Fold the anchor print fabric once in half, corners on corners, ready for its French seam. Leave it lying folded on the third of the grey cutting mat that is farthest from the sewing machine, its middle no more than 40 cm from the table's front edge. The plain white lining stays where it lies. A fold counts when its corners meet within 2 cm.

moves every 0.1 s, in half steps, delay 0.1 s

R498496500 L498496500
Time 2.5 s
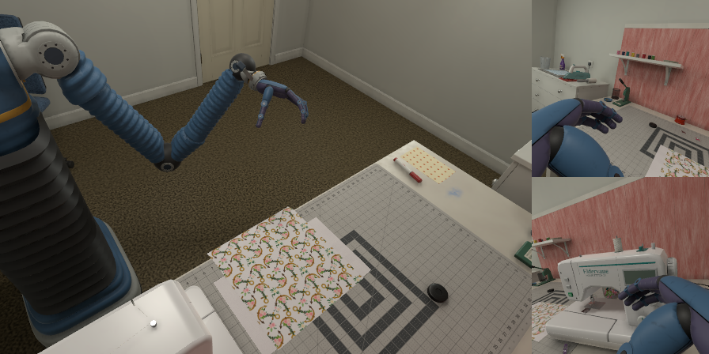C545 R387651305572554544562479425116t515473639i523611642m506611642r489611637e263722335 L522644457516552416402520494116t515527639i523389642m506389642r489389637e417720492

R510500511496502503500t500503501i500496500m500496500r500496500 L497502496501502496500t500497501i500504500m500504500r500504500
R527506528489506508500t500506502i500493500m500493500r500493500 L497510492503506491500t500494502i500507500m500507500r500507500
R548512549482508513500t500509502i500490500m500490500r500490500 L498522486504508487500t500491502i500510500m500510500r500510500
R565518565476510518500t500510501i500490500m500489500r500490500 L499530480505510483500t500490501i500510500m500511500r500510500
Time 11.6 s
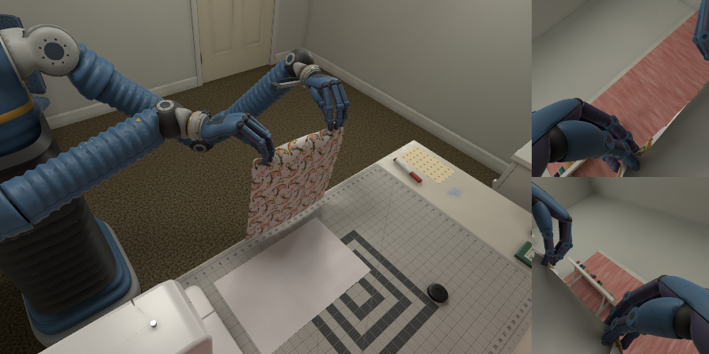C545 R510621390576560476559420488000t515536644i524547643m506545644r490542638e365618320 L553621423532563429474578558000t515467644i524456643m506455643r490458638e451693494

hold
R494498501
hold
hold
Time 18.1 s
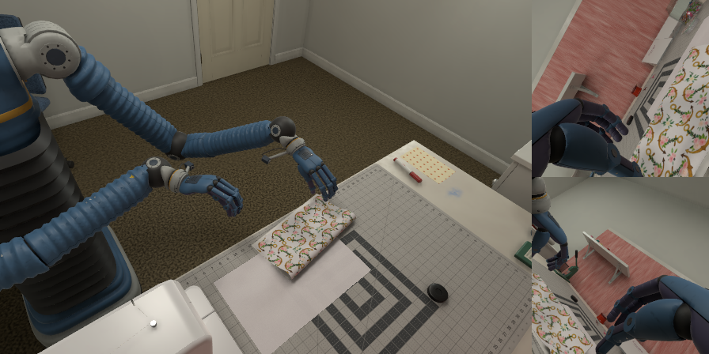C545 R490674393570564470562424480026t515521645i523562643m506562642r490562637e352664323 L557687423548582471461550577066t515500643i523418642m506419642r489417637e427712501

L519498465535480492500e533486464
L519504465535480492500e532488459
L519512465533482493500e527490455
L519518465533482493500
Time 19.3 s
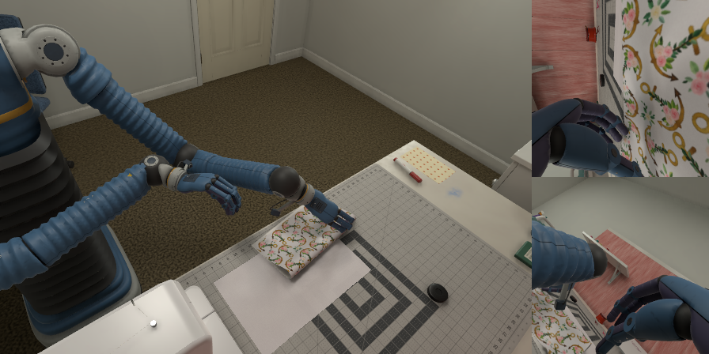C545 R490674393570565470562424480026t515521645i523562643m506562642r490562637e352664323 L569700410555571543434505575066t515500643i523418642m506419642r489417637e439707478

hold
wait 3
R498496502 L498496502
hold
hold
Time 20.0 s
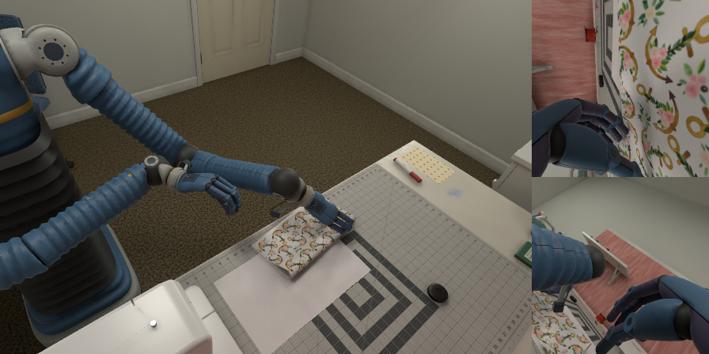C545 R490674393570565470562424480026t515521645i523562643m506562642r490562637e352664323 L569701410556571543435505576066t515500643i523418642m506419642r489417637e439707478

hold
L497478505500498498500
L498462510500496498500
L498458525500490498500
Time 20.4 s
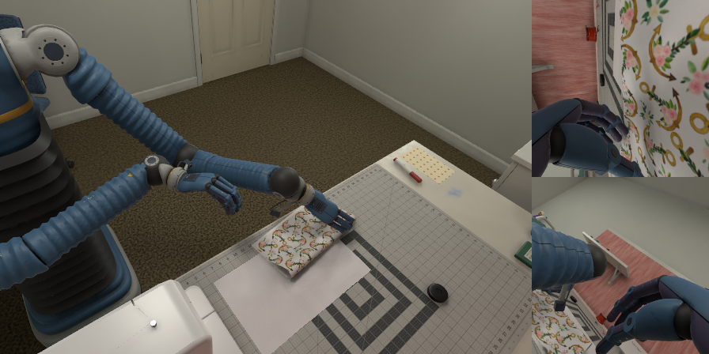C545 R490674393570565470562424480026t515521645i523562643m506562642r490562637e352664323 L569698410556571544434506575066t515500643i523418642m506419642r489417637e439707478

L498470541500486500500
L497492547500484500500
L497512545500484500500
L495526531502488500500
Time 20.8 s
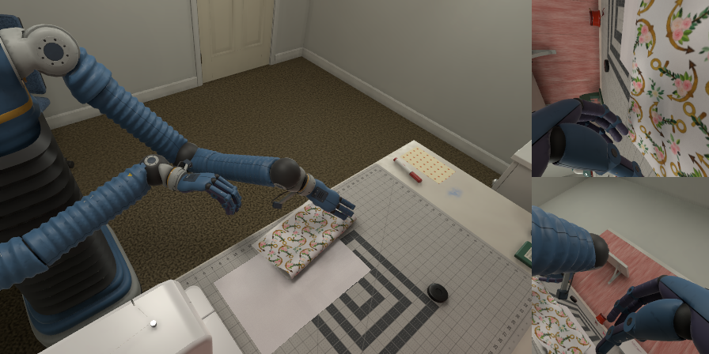C545 R490674393570565470562424480026t515521645i523562643m506562642r490562637e352664323 L569696420550571549426506567066t515500643i523418642m506419642r489417637e439707480

L497528519
L495522507500498500500
L496512503
L502502502
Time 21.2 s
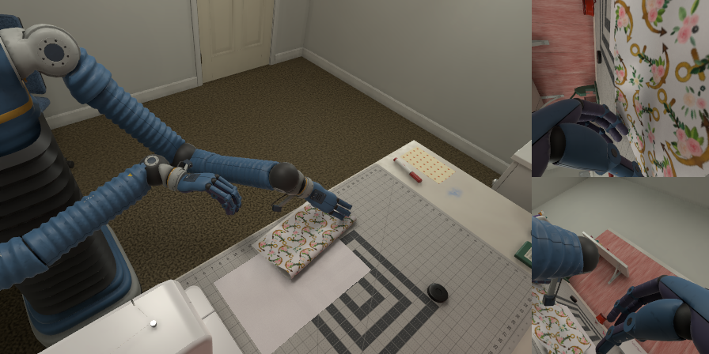C545 R490674393570565470562424480026t515521645i523562643m506562642r490562637e352664323 L569701422549571551424506565066t515500643i522418642m506419642r489417637e437709481

L511500504500504500500
L524500508500508500500
L532500511500510500500
L532500511502510500500i501498501
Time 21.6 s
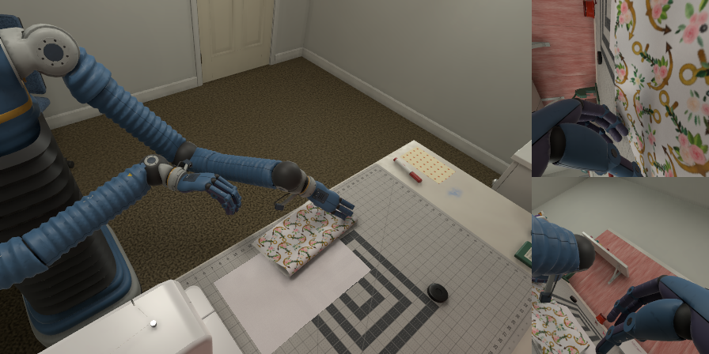C545 R490674393570565470562424480026t515521645i523562643m506562642r490562637e352664323 L572701423551571549427506568066t514500643i522420642m506419642r489417637e438708482

L528500510500508500500t501499500
L515500506
Li502496501
L500500502
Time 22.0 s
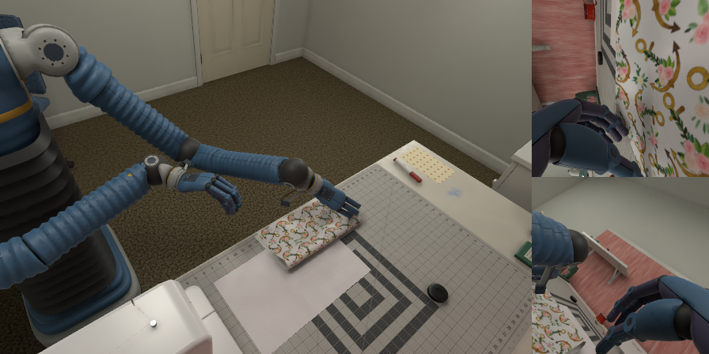C545 R490674393570565470562424480026t515521645i523562643m506562642r490562637e352664323 L577701425553571546430507571065t515499643i523420642m506419642r489417637e440705484

Lt501499500
Li502496501
L498496500497500496500i501495501
L494492501495500495500
L488492500497494496500i501496500
R496494501 L484494500500488498500i499501499
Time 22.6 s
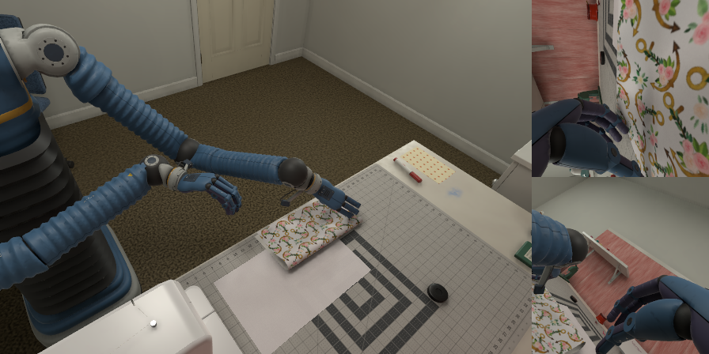C545 R490674393570565470562424480026t515521645i523562643m506562642r490562637e352664323 L576701425555571545430510570066t515498643i524415643m506419642r489417637e439707484

L484494500500488498500i499503499
L486494502500490498500t501501500
Lt501502500
L496496501500498500500
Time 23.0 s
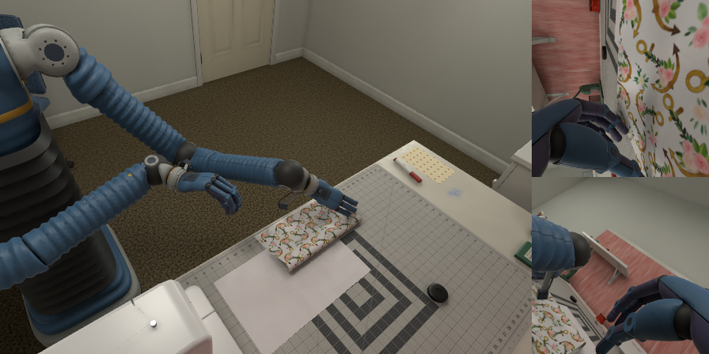C545 R490673393570565470562424480026t515521645i523562643m506562642r490562637e352664323 L574701425552570549425511565065t515498643i523417642m506419642r489417637e437708482

hold
hold
L498500500500500502500t501502499
L498506500502500502500
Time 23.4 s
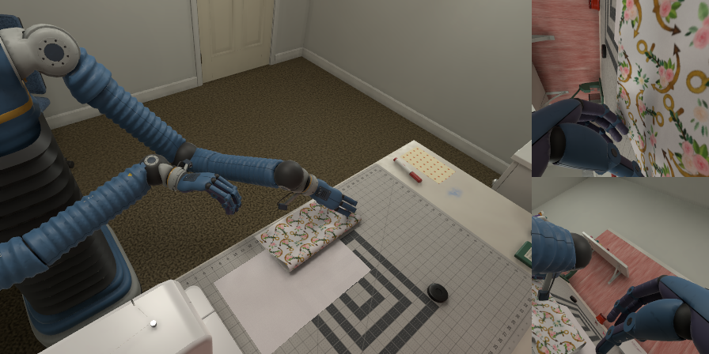C545 R490673393570565470562424480026t515521645i523562643m506562642r490562637e352664323 L574701425551570549424510564066t515499643i523418642m506419642r489417637e437708481

Lt501502499
L498502502
L505502505498502500500
L513502508t503502499
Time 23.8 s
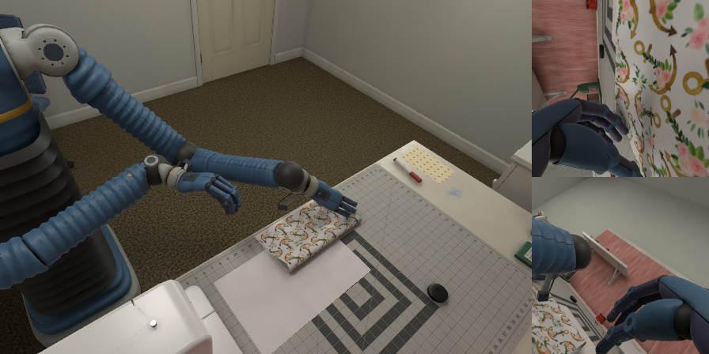C545 R489673393570565470562424480026t515521645i523562643m506562642r490562637e352664323 L574701425551570550424509565066t513499643i523418642m506419642r489417637e438708481

L524502512500504500500
L533502515500508500500
L537502516500508498500t504501500
L535502517498506498500
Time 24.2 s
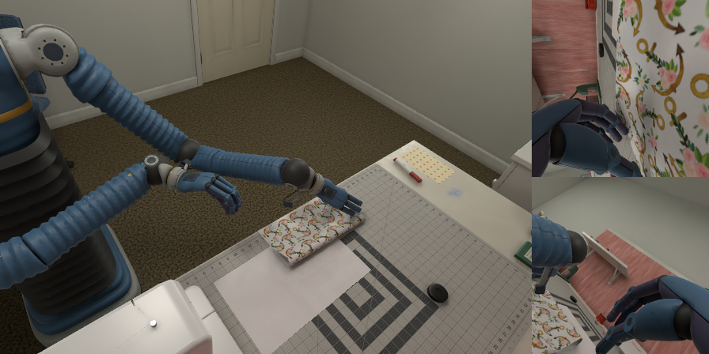C545 R490673393570565470562424480026t515521645i523562643m506562642r490562637e352664323 L580701427552570548427508568066t514500643i523418642m506419642r489417637e441705483

L522502511
hold
L500502502t504499500
Lt504498500
L498498502498502498500
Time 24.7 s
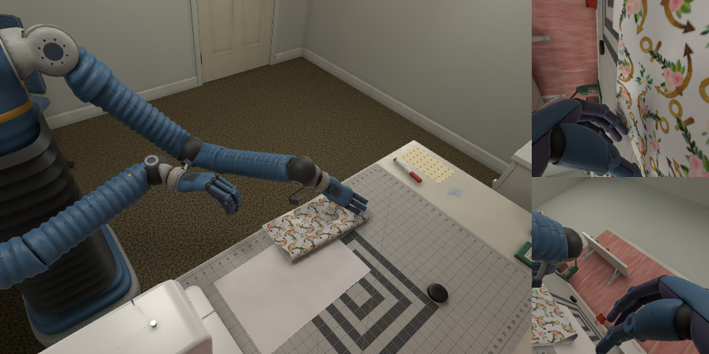C545 R490673393570565470562424480026t515521645i523562643m506562642r490562637e352664323 L583701429553570547428508568068t514501642i523418642m506419642r489417637e443703484

L497478505491502493500t504498500
L496456503484502488500t504498500
L504450485477502485500t501500500
L515458465475502484500t497501500
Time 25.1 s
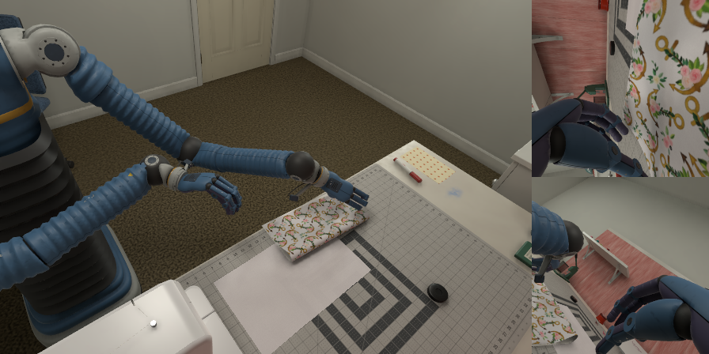C545 R490673393570565470562424480026t515521645i523562643m506562642r490562637e352664323 L584695428558571540429520568064t518498643i523418642m506419642r489417637e442704484

L523484454477502485500
L523506454482502487500
L517522465489502492500
L507528483
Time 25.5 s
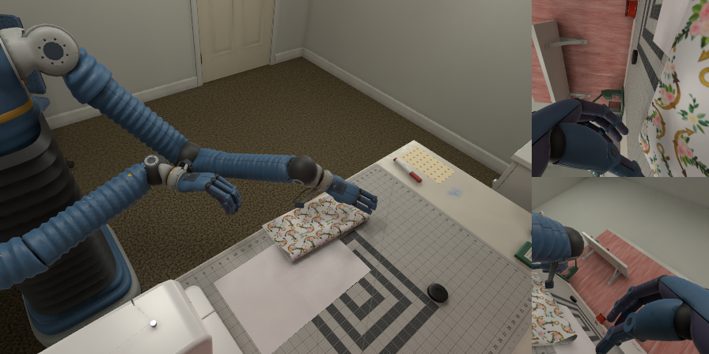C545 R490674393570565470562424480026t515521645i523562643m506562642r490562637e352664323 L589696418564571529432534565066t515499643i523418642m506419642r489417637e441706477

L503520495
L500508500
R498496500 L507502505
L518500509
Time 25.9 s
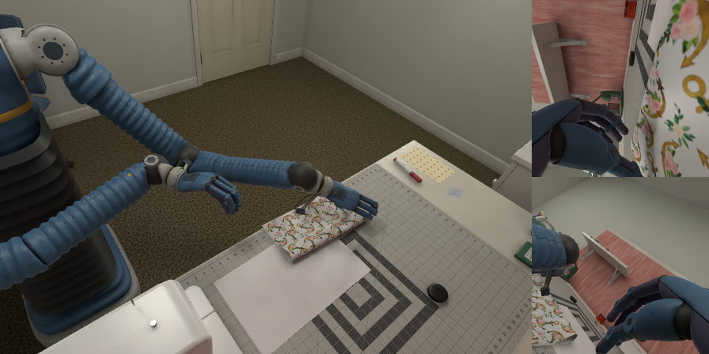C545 R489673393570565470562424480026t515521645i523562643m506562642r490562637e352664323 L590699417564571529433535565066t514499643i523418642m506419642r489417637e440706476

L535500515t502500500
L548500521t502500500
L557500530t503500500
L564500533
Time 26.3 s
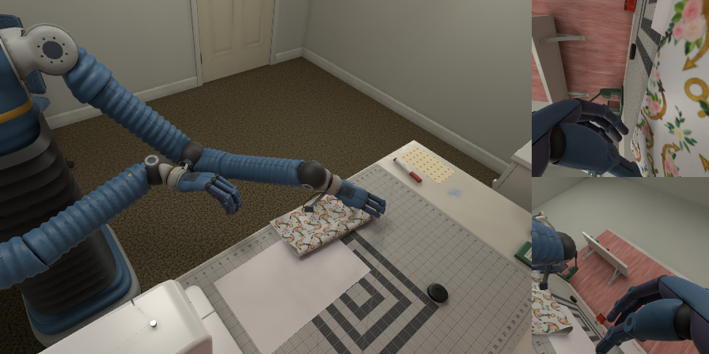C545 R490673393570565470562424480026t515521645i523562643m506562642r490562637e352664324 L599699421564571530432534565066t513499643i523418642m506419642r489417637e446701476

L564500536
L562500537t503500500
L556500534t503501500
L545500527t504501500
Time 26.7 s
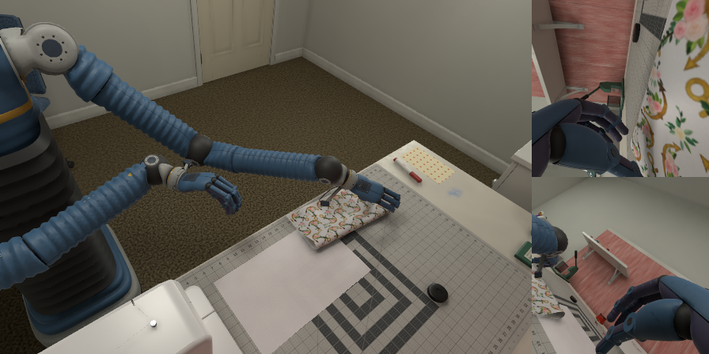C545 R490673393570565470562424480026t515521645i523562643m506562642r490562637e352664323 L613699428564571530432534565066t514499643i523418642m506419642r489417637e454693477

L525500518
hold
hold
hold
L514502512
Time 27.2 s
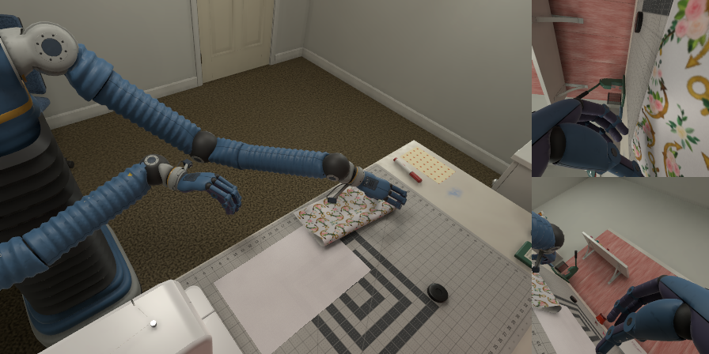C545 R490673393570565470562424480026t515521645i523562643m506562642r490562637e352664323 L616698430564571529432534565066t515499643i523418642m506419642r489417637e456691477

L532502523
L548502535
L555502542
L560502547
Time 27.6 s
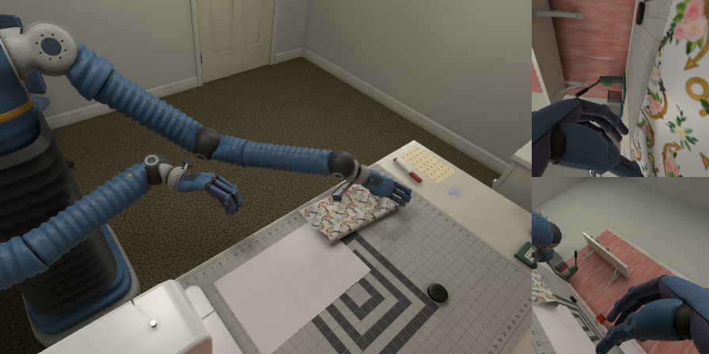C545 R490673393570565470562424480026t515521645i523562643m506562642r490562637e352664323 L623698434564571530432534565066t515499643i523418642m506419642r489417637e462684477

L560502549
L556502550
L550502549
L539502541
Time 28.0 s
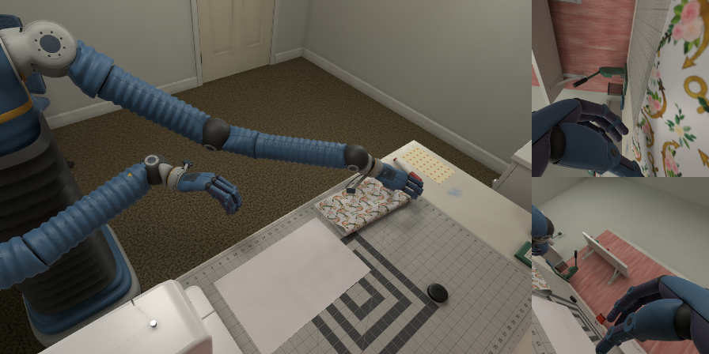C545 R490673393570565470562424480026t515521645i523562643m506562642r490562637e352664323 L636698444564571530432534565066t515499643i523418642m506419642r489417637e470671477

L527502532
L513502520t502502500
hold
hold
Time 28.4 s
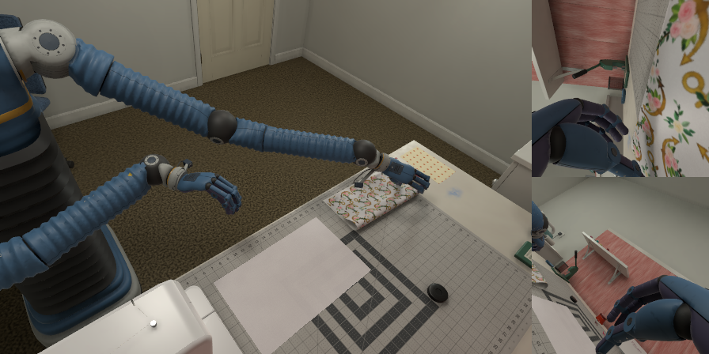C545 R490673393570565470562424480026t515521645i523562643m506562642r490562637e352664323 L641698449564571529432534565065t515499643i523418642m506419642r489417637e473666477

hold
L496482503
L494460503
L485426504t500501499e499502508
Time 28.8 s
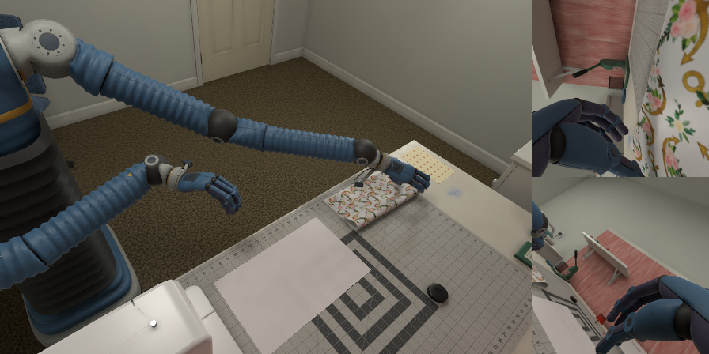C545 R490674393570565470562424480026t515521645i523562643m506562642r490562637e352664323 L641698449564571529432534565066t516499643i523418642m506419642r489417637e473666477

L466400505t498499500e492512524
L441398511e479528546
L422412518
L406434523
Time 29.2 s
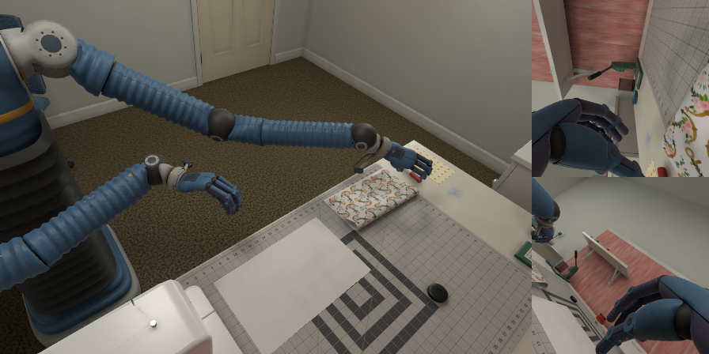C545 R490673393570565470562424480026t515521645i523562643m506562642r490562637e351664323 L633679451565571529433535565066t515499643i523418642m506419642r489417637e468673488

L404448523
L420464519
L441476513
L469488507
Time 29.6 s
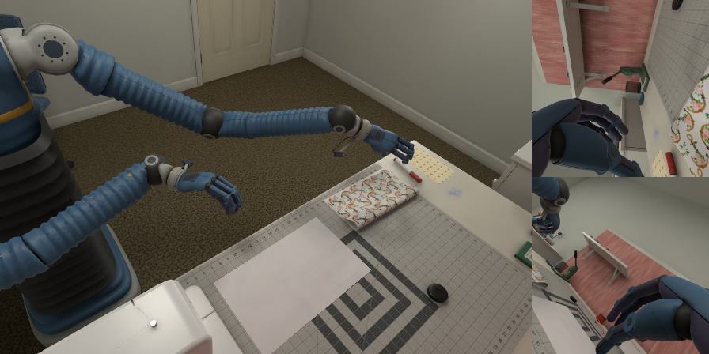C545 R490673393570565470562424480026t515521645i523562643m506562642r490562637e351664323 L617670454565570529433535566066t515499643i523418642m506419642r489417637e461680499

L488494504
hold
hold
L496494501
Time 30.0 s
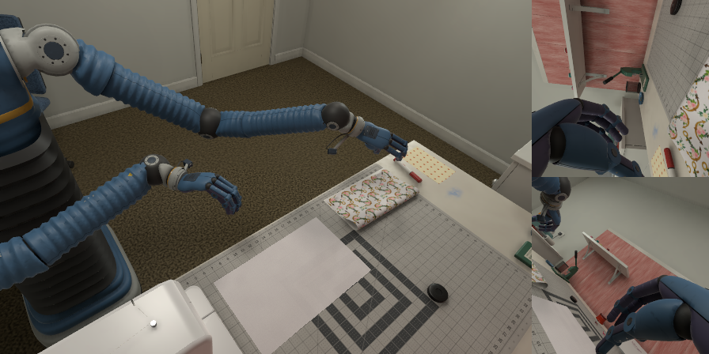C545 R490673393570565470562424480026t515521645i523562643m506562642r490562637e352664323 L613669455565571529433535565066t515499643i523418642m506419642r489417637e459682501

hold
hold
hold
hold
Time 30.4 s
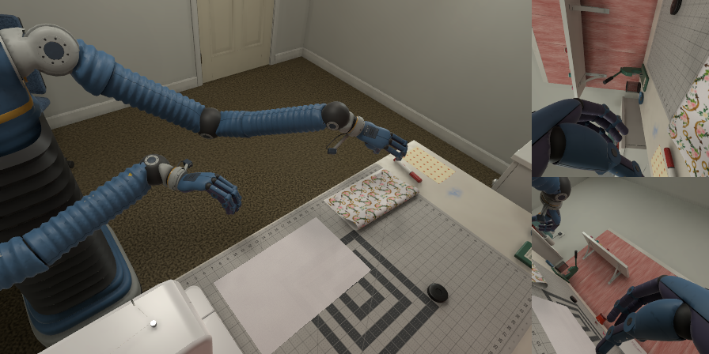C545 R490673393570565470562424480026t515521645i523562643m506562642r490562637e352664323 L613669456564571529433535565066t515499643i523418642m506419642r489417637e459682501

hold
hold
hold
hold
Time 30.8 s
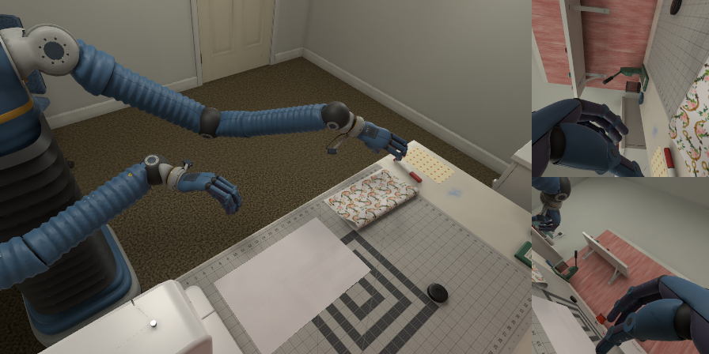C545 R490673393570565470562424480026t515521645i523562643m506562642r490562637e352664323 L613669455564571529433535565066t515499643i523418642m506419642r489417637e459682501

done
